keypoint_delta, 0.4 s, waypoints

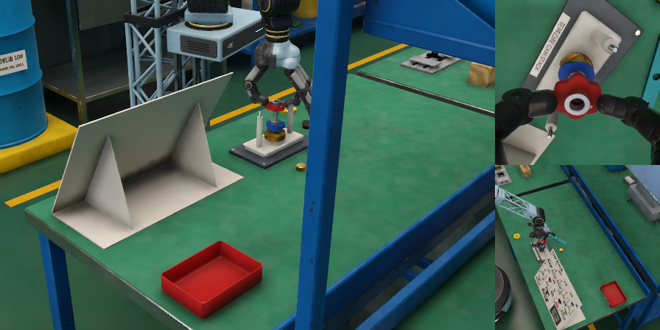R 88 664 1572, 3 100 0, 97 -2 -23, 38, tips 0 -32 159, 30 98 175, 0 29 160, -30 101 174. Base. Camera 1640, 1 47 88, 100 -2 0

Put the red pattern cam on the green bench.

R500477500514501497485501503t500516492i500497501m500475488r500496502 B500500500
